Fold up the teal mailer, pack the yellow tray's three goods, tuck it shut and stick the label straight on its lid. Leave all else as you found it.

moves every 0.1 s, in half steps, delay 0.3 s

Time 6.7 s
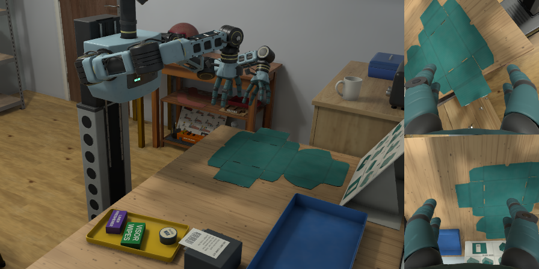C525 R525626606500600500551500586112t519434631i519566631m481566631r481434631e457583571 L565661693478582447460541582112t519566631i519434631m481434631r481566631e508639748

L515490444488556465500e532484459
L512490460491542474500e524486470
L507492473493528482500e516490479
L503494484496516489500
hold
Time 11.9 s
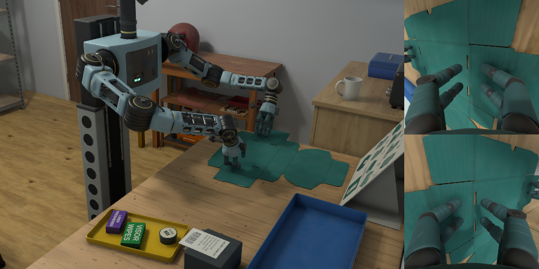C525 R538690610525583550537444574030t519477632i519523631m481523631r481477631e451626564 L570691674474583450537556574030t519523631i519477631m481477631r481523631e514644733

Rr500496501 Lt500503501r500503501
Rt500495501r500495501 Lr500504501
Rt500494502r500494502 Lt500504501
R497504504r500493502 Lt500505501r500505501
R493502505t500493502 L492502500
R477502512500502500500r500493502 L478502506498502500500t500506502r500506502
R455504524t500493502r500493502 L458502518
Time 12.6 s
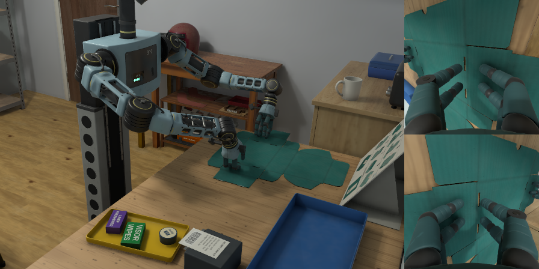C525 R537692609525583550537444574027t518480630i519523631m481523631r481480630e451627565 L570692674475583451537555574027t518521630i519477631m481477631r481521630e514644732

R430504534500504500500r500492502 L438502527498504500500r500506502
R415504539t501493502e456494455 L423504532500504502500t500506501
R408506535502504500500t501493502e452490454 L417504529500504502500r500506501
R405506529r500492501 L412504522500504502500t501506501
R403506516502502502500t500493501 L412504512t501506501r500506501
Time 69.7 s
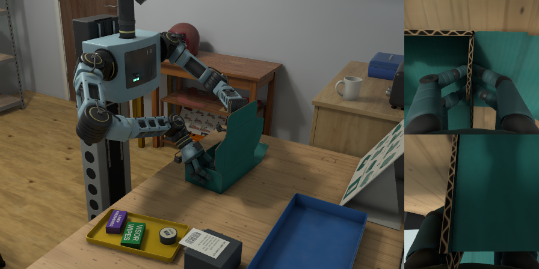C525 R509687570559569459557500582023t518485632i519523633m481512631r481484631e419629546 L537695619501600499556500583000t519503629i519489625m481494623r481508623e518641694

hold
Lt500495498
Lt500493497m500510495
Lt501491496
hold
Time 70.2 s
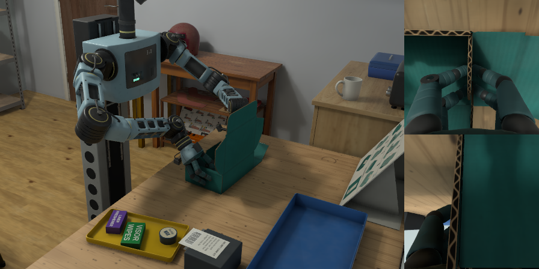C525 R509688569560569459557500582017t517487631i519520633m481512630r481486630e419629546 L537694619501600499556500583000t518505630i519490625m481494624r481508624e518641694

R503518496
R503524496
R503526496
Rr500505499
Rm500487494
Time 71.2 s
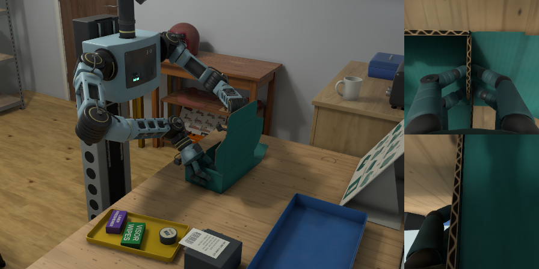C525 R509688569559569459557500582013t517488631i519518632m481512630r481487630e419629546 L537694619501600499556500583000t519504629i519489626m481494624r481508624e518641694

hold
R504526499t502500500i500495498m500501500r500499500
R506528499t502504499i500489496m500495499r500506498
Rt502508497i500483493m500489496r500512495
Rt501511495i500480491m500486494r500516493
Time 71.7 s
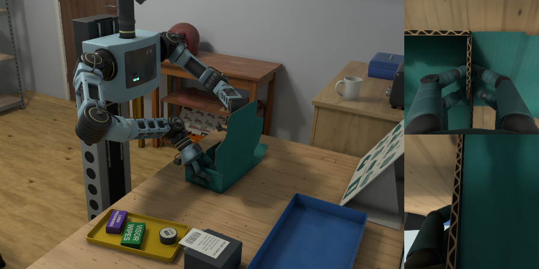C525 R509688569559569459557500582012t517488631i519517633m481512630r481488631e419629546 L537694619501600499556500583000t519504629i519489626m481494624r481508624e518641694

hold
Rt501510496i500485493
hold
hold
hold
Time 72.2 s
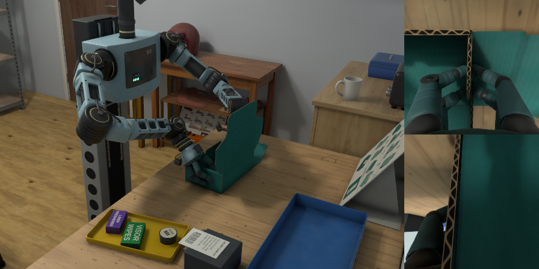C525 R509689569558570459558500582005t517489630i519509630m481509629r481489629e420629547 L537694619501600500556500583000t519504629i519489626m481494624r481508624e518641694

R504524501t501508498i500489495m500490496r500512496
R504526501i500490495m500491497r500511496
Rt501507498i500491496m500492497r500510497
Ri500492496m500493497r500510497
Rr500509497
Rt502506498i500493496
Ri500493497m500494498
hold
R504524501t501503500i500496499m500497499r500504499
R504518503t499500500i500499500m500500499r500501500
R504510503t500498500i500502500m500502500r500498500
R503496505502498500500t500496500i500504500m500504500r500496500
R501468504505500505500t501490500i500513500m500512501r500490500
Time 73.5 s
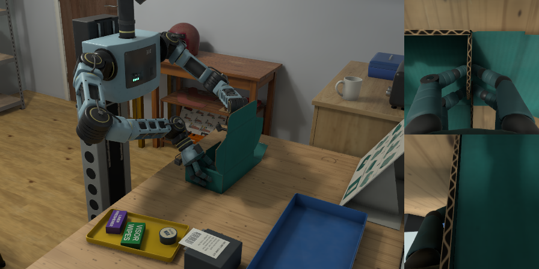C525 R509689569558570459558500582006t517488630i519510631m481510629r481488630e420630547 L537694620501600500556500583000t519504629i519489626m481494624r481508624e518641694

R501430504511500516500t501477500i500527499m500525501r500475500
R497406506522500533500t501471500i500535497m500528502r500468500 Lt500498499
R491406513533500551500t501481500i500532495m500522501r500479500e532436490 Lt500498498
R500426533543500565500t501492500i500516497r500490500 Lt499496497
R520448565548498570500i500500501r500499500 Lt499494496
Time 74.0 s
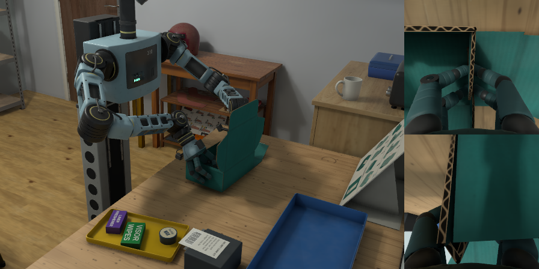C525 R510683570554575462558500582044t518470631i519530632m481526631r481472631e420628546 L537694619500600500556500583000t519504629i519490626m481494624r481508624e518641694

R536466590548498568500i500493502 Lt500492496i500508496
R544480600543498561500i500492502 Lt500490496
R537490584532498545500t500502500
R522496555
R509500528508500510500t500508501i500493501m500494500r500509501
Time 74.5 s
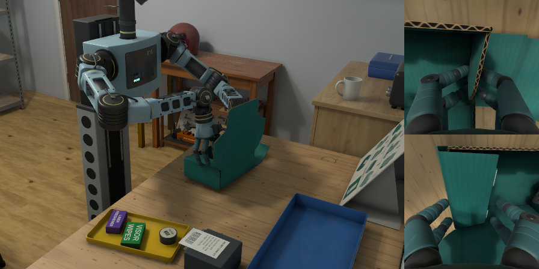C525 R512671580515598489558500582075t519455631i519547630m481542631r481457631e434618548 L537694619500600500556500583000t518505629i519491625m481494624r481508624e518641694

Rt500507500i500489500m500490499r500514500
Rt500501500i500501500m500501500r500500501
Rt500498500i500504500r500496500
hold
hold
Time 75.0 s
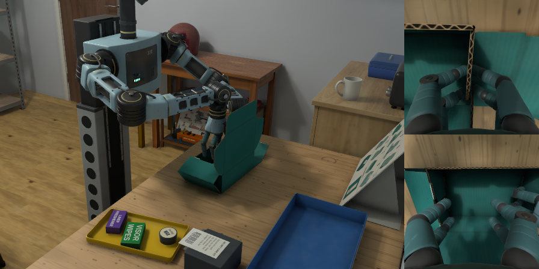C525 R516670589500600500558500582062t519460631i519537631m481537631r481463631e446618557 L537694619500600500556500583000t518503629i519489625m481494624r481508624e518641694

hold
R496500499
hold
hold
hold
hold
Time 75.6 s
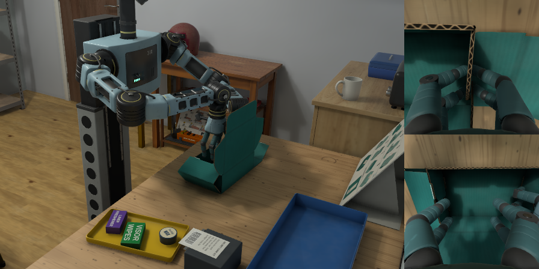C525 R516670588500600500558500582070t519457631i519543631m481542631r481458631e446618557 L537694619500600500556500583000t518503629i519489625m481494624r481508624e518641694

R486496467514500490500t500505500i500495500m500496500r500504500 L498508502
R474492432528500481500 L498512502
R458488390542500471500m500496500r500504500 L498514502
R448488366551500465500t500505500i500495500m500495500r500505500e351508429 L498516500
R445490359556500462500t500505500i500495500m500495500r500505500 L498518502
R449496364561500459500t500502500i500497500m500497500
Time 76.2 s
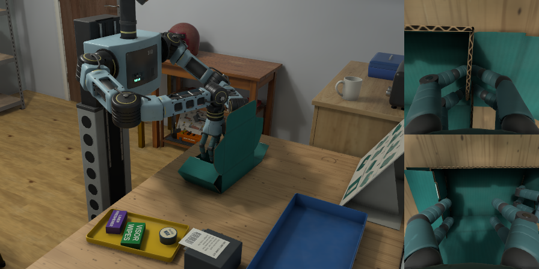C525 R514670584504600506557492582063t519460631i519540631m481540631r481460631e440619553 L537694619500600500556500583000t518503629i519489625m481494624r481508624e518642694

R456510390564500455500t500509499i500485498m500486498r500514498 L499516504
R465524416568500452500t500501500i500499500m500498500r500500499 Lt501501500
R472542442568502452500m500501500r500497500 Lt502502501
R482556464566502454500r500492500
R506562503554504462500r500493501 Lt502501501
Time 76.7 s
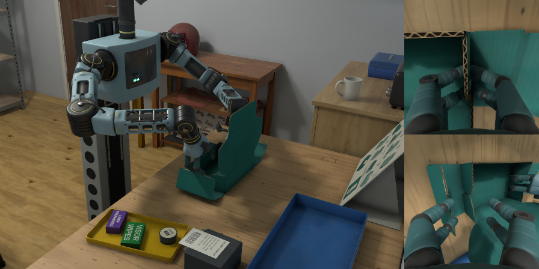C525 R503668559530584545548446569050t519467631i519533631m481533631r481469631e411622542 L537695619501600499556500583000t518502628i519488626m481494624r481508624e518642694

R527568538537502475500t500494501r500490502 Lt502500501
R538550554516502489500t500486502r500484503 Lt501498501
R540508557500500500500t500493501r500493501
R535480553486500508500t500496500r500500499e505482493 Lt498498499
R531474551479500512500 Lt498497499
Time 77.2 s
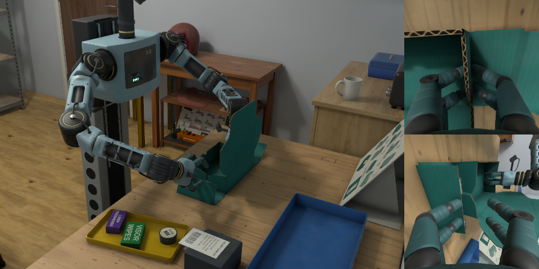C525 R501677554550547572527412539046t518471631i519534631m481534631r481471631e407634546 L537695619501600499556500583000t519504629i519490625m481494624r481508624e518642693

R530478544479500512500t500499500r500502500 Lt497496498
R525486537484500511500r500501500 Lt498495498
R517492526488500508500t500501500 Lt499494498
R510496514
hold
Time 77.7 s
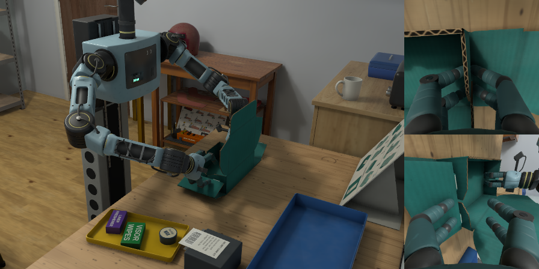C525 R508676564548554569530416545054t518464631i519534631m481534631r481465631e409633546 L537695619500600500556500583000t518504629i519489625m481494624r481508624e518642693

hold
Rt500501500
hold
hold
hold
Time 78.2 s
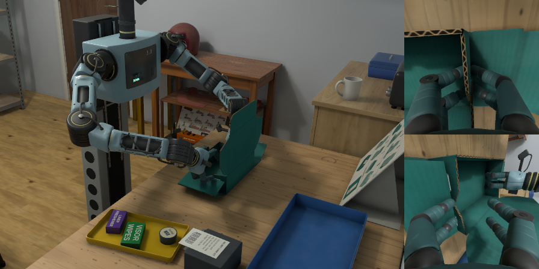C525 R510675567546559566533419549053t518465631i519534631m481534631r481466631e411632546 L537695619500600500556500583000t518503629i519489625m481494624r481508624e518642693

R504500503
hold
Rt501500500
hold
hold
R501504486505498497500
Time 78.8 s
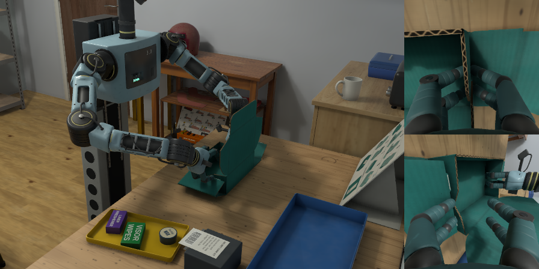C525 R511675568546559566533419549052t519466631i519534631m481534631r481466631e411632546 L537695619500600500556500583000t518503629i519489625m481494624r481508624e518642693

R498508469509494494500
R497512451514490492500t499500500
R495514442516488491500t499499500
R487516440518492489500
R478516443519496487500
R473518448516498489500
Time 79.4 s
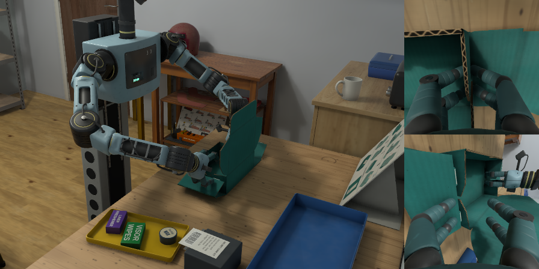C525 R510676562546554571529416545051t519467631i519534631m481534631r481466631e413633547 L537695619500600500556500583000t518503629i519489625m481494624r481508624e518642693

R473518452514500492500
R475520459
R480518466
R486512477
R494506489
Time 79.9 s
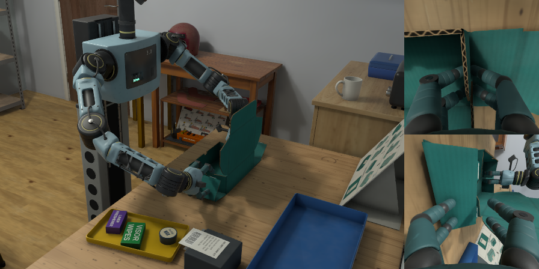C525 R505680551547541578521409536051t518466631i519534631m481534631r481466631e419636549 L537695619500600500556500583000t518503629i519489625m481494624r481508624e518642693

hold
hold
hold
Rt500488500i500512500m500512500r500488500
R502498500500498500500t500481500i500519500m500519500r500481500
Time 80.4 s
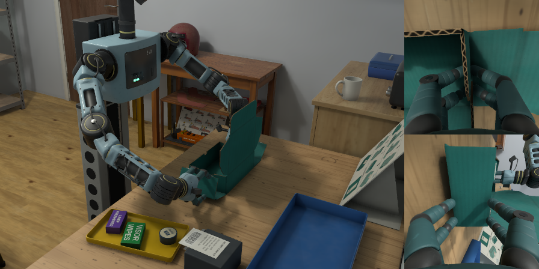C525 R503682547547541578521409535052t518466631i519534631m481534631r481466631e421636550 L537695619500600500556500583000t518503629i519489625m481494624r481508624e518642693

R504498501
R504498501
R504502503
R503506505
R505508507
R504510509i500501500
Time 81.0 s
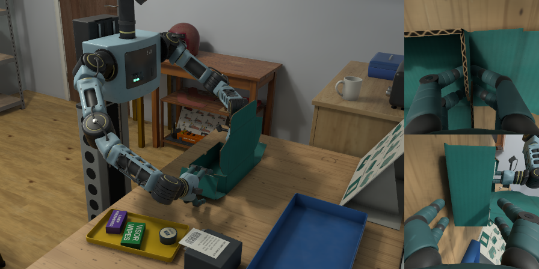C525 R503681547547540579520409535087t518448631i519551631m481551631r481449631e422636550 L537695619500600500556500583000t518503629i519489625m481494624r481508624e518642693

R508510512
R509508516
R512506521
R514502525
R517498528
